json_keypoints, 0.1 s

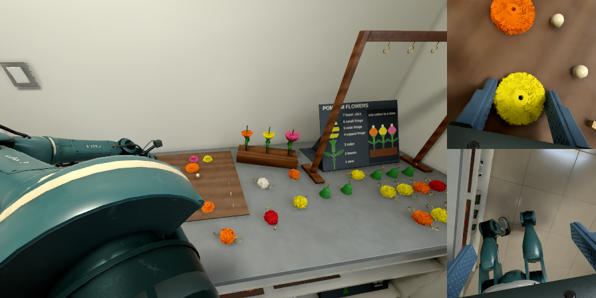R 388 -151 374, 0 0 -100, 0 -100 0, 110. L 200 633 26, 57 -9 -81, -15 -99 0, 56. Base. Head 55 32. Camera 81 73 497, 49 69 -54, 82 -58 0
{"right": {"points": [388.2, -151.1, 494.2, 388.1, -86.1, 374.2, 388.2, -216.1, 374.3]}, "left": {"points": [130.9, 643.4, 123.8, 193.8, 595.1, 26.1, 205.6, 670.1, 26.0]}, "base": [0.0, 0.0, 0.000], "head": [0.955, 0.565]}

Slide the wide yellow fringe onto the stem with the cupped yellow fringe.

{"right": {"points": [388.2, -151.2, 494.2, 388.1, -86.2, 374.2, 388.1, -216.2, 374.3]}, "left": {"points": [134.9, 641.8, 145.9, 197.9, 595.0, 48.1, 209.2, 667.1, 48.0]}, "base": [0.1, 0.1, 0.000]}
